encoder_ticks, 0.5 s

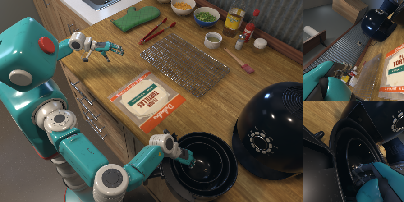R joints 85 95 -99 106 46 -57 75, 300 -414 66, 2 -3 -100, 69 -72 4, 29, tips 10 9 81, 14 48 83, 3 47 82, -9 48 80, -18 49 72. L joints 32 43 -21 117 66 -48 -8, 389 86 152, 41 -41 -82, -58 58 -57, 63, tips 10 8 81, 14 -69 82, 3 -70 83, -8 -70 80, -19 -69 68. Torso joints 424. Camera -5 -561 855, 41 43 -81, 73 -68 1
3017,3132,923,3255,2572,1397,2900,29,10,9,81,14,48,83,3,47,82,-9,48,80,-18,49,72,2412,2539,1809,3374,2799,1504,1957,63,10,8,81,14,-69,82,3,-70,83,-8,-70,80,-19,-69,68,424

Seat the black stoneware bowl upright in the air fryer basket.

3060,3174,1006,3315,2621,1300,2833,28,10,11,82,14,48,83,3,47,83,-9,48,80,-18,49,72,2414,2538,1808,3373,2797,1503,1958,63,10,8,81,14,-69,82,3,-70,83,-8,-70,80,-19,-69,68,424
